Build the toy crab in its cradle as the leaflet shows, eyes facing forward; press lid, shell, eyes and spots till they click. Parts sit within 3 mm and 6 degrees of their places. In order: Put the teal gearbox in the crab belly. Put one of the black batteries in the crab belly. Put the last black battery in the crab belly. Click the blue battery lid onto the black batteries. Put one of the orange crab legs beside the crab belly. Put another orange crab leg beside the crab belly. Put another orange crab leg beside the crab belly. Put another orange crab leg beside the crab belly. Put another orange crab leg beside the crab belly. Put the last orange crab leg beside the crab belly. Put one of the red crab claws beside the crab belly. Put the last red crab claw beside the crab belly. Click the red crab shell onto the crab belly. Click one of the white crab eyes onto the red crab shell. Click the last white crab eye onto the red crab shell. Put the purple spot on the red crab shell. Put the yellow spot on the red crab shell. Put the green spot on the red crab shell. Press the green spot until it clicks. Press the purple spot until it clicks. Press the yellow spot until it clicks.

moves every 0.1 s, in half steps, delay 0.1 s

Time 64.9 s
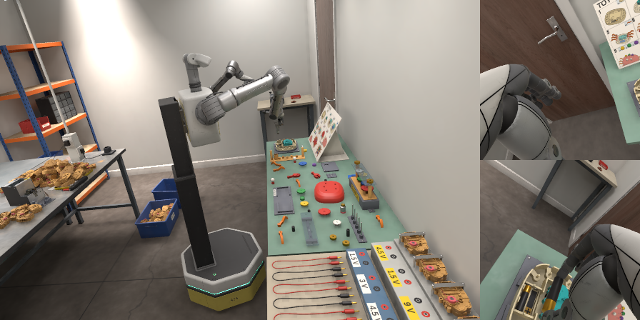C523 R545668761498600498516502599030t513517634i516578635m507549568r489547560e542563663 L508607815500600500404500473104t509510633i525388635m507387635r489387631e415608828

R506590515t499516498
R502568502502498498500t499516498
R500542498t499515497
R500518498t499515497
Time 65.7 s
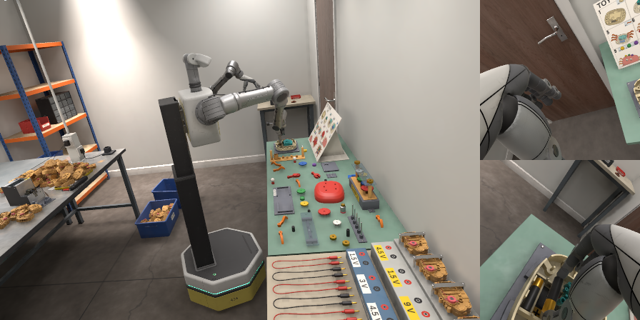C523 R546686765500600499507501600030t513517634i516578635m507549568r489547560e540581669 L508607815500600500404500473104t509510633i525388635m507387635r489387631e415608828

R497500496t499515498
R497502496502498500500t499516498
R497506496t499516498
R499510496t499516498
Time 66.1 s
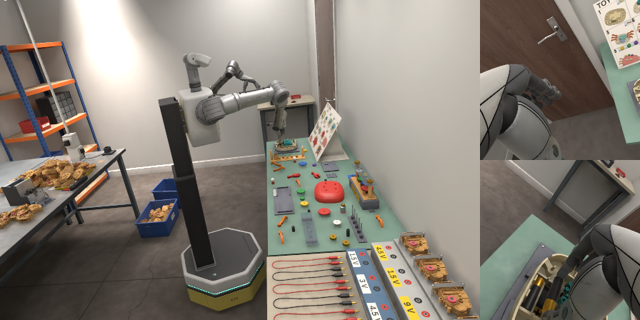C523 R546687764500600500507500600030t513517634i516578635m507549568r489547560e541582669 L508607815500600500404500473104t509510633i525388635m507387635r489387631e415608828

R497512496t499515498
R497512496t499515498
R497510496t498515498
R498508498t498516498
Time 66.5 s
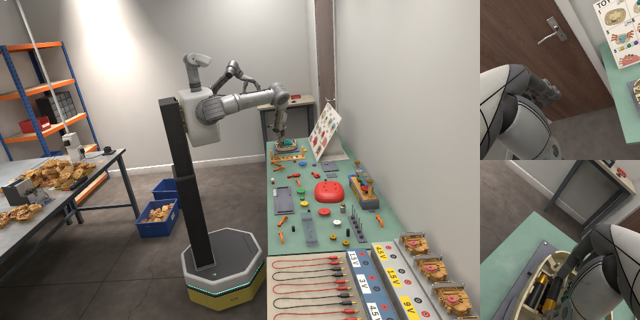C523 R546690764500600500507500600030t513517634i516578635m507549568r489547560e541586668 L508607815500600500404500473104t509510633i525388635m507387635r489387631e415608828

R498506498t498516498
R497504496t498516497
R499502496t498515497
Rt498515497
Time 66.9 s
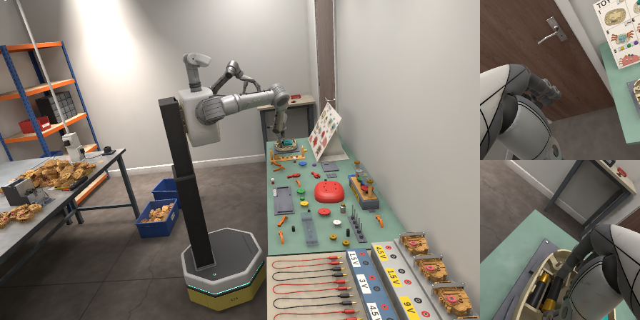C523 R546691764500600500507500600030t513517634i516578635m507549568r489547560e541587669 L508607815500600500404500473104t509510633i525388635m507387635r489387631e415608828

Rt498515498
Rt498515498
Rt498515498
Rt499508499i501493499
Rt500501500i500499500
Rt500499500i500501500
hold
Rt500499500i500501500
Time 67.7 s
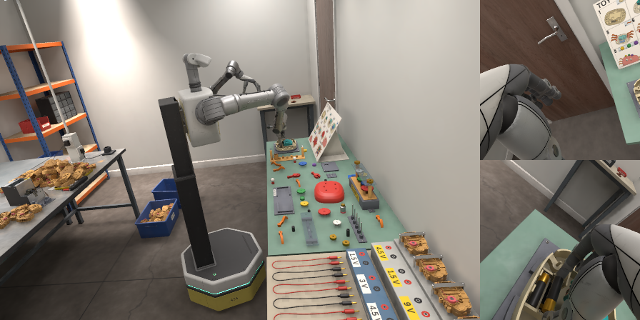C523 R546691764500600500507500600032t513516634i516579635m507549568r489547560e541587669 L508607815500600500404500473104t509510633i525388635m507387635r489387631e415608828

Rt500499500
Rt499496500i500503500
Rt499495500i500504500
Ri500502500
Rt499496500
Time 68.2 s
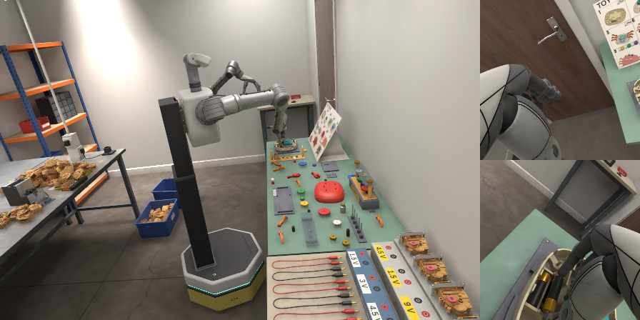C523 R546691764500600500507500600036t512513634i516583635m507549568r489547560e541587669 L508607815500600500404500473104t509510633i525388635m507387635r489387631e415608828

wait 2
R497494496
R497488496t500497499
R499482496
R497480496t500501500i500501500m500500501r500499501
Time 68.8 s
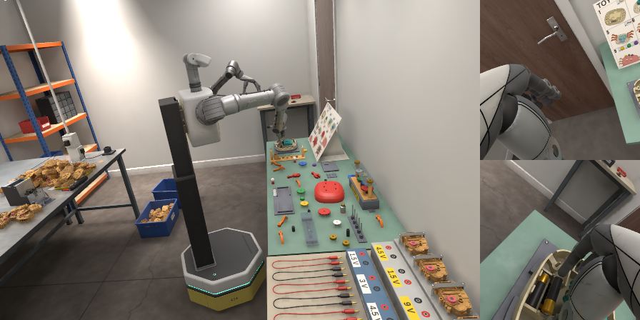C523 R546690764500600500507500600040t512510633i516583635m507549568r489547560e541586668 L508607815500600500404500473104t509510633i525388635m507387635r489387631e415608828

R498484498t500503501i500503500m500499506r500498505
Rt501505501m500498508r500499506
Rm500498508r500499506
R497498496t500503500m500500506r500499505
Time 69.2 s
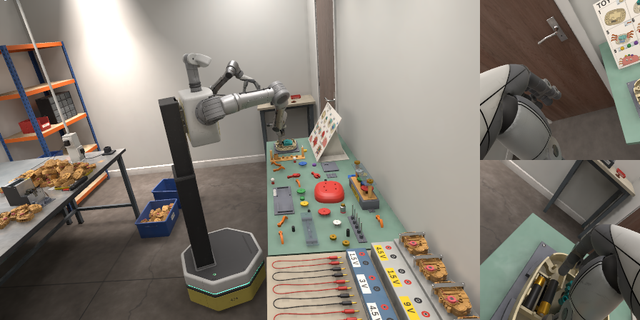C523 R546688765500600500507500600036t513514634i516586635m507546576r489545566e541584669 L508607815500600500404500473104t509510633i525388635m507387635r489387631e415608828

Rm500501504r500498505
R497498494i500496500m500501503
R497498492t501503500i501493500
R497498492t501507500i500490500
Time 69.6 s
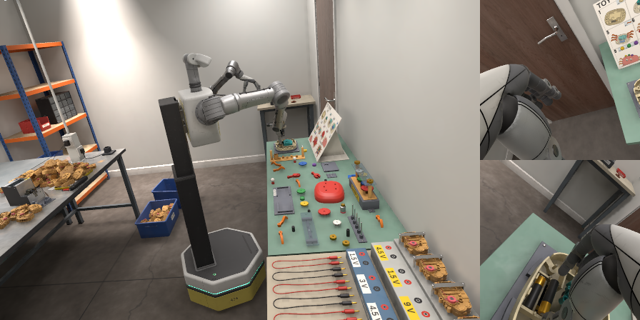C523 R546687764500600500507500600033t513516634i516582635m507547580r489543571e541584668 L508607815500600500404500473104t509510633i525388635m507387635r489387631e415608828

Rt501509500i500489500
Rt501509500i500489500
Rt501509500i500495500
Rt501509500i500496500
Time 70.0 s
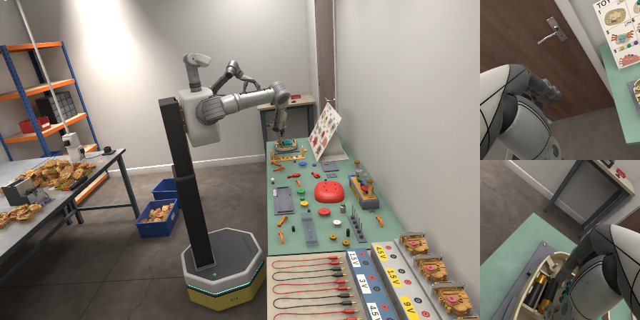C523 R546687764500600500507500600018t514525634i516571635m507547580r489543571e541584668 L508607815500600500404500473104t509510633i525388635m507387635r489387631e415608828

Rt500502499i501496499
Rt500499500i500499500
R497494496t500501500i500499500
R497496496i499501501
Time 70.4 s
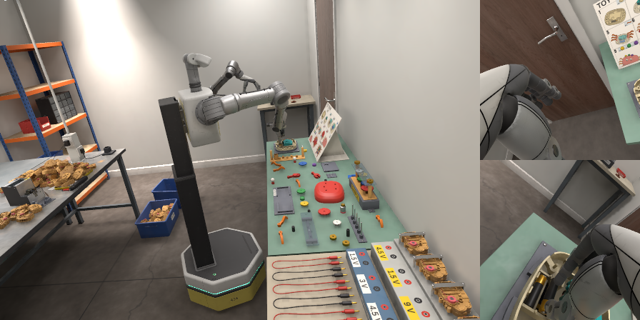C523 R546687764500600500507500600013t515529634i517568635m507547580r489543571e541584668 L508607815500600500404500473104t509510633i525388635m507387635r489387631e415608828

R497504496t501504500
R497512496t500504499i501495498m500500499
R498514498t500501500i500499499m499500500
R499518496
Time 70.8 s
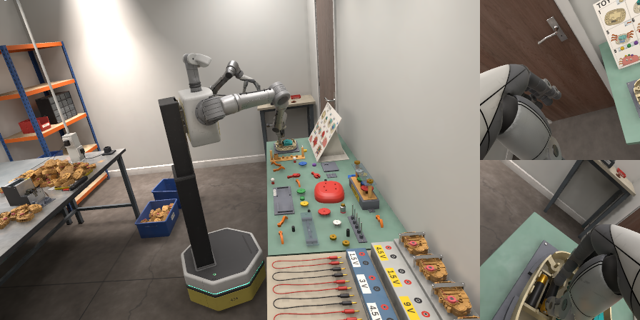C523 R546689764500600500507500600007t516533633i517565634m507547580r489543571e541585668 L508607815500600500404500473104t509510633i525388635m507387635r489387631e415608828

R499522496t500502500i500499500
R499526496t500507499i501494499m500500497r500501498
R499528496t501512497i502489497r500500497
R501524496t500511497m501500497r500500497
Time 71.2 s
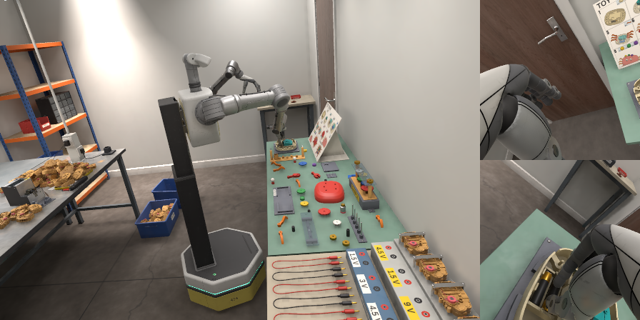C523 R546691764500600500507500600000t516537633i518560633m506547578r489544569e541588668 L508607814500600500404500473104t509510633i525388635m507387635r489387631e415608828

R500524498t499495501i498509502m500500502r500500502
R500518502t499493503r500500503
R500512502t498491503
R500506498t498491503i498508502m500500501
